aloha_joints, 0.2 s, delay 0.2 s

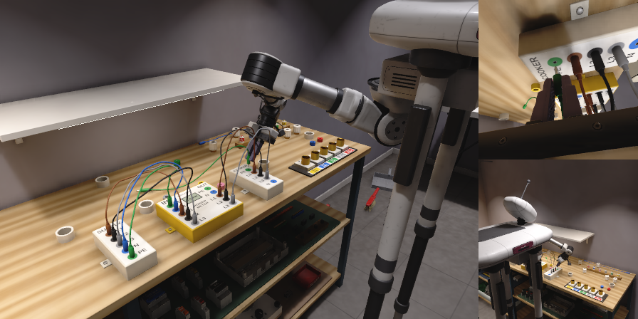R joints -50 113 110 120 93 95 23, 657 90 93, 0 58 -82, -100 0 0, 11. Torso joints 677. Base. Camera -97 882 611, 64 -63 -43, -70 -71 0
[-0.867, 1.966, 1.914, 2.097, 1.630, 1.653, 0.409, 0.10, 0.677, 0.000, 0.000, 0.000]

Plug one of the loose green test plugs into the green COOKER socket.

[-0.864, 1.959, 1.922, 2.093, 1.638, 1.649, 0.408, 0.00, 0.677, 0.000, 0.000, 0.000]
